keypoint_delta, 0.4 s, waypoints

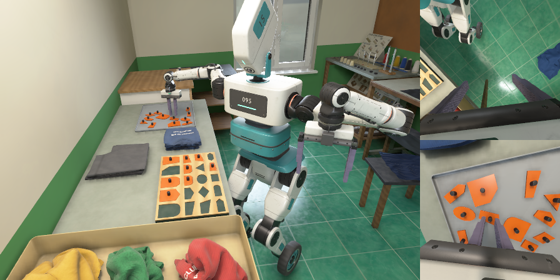R -282 705 1773, 0 100 0, -97 0 23, 27. L 332 515 735, 0 100 0, 92 0 -40, 128. Base. Camera 1529, -2 46 89, 100 4 0

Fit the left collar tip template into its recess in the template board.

R500520500 L500500500 B500500500
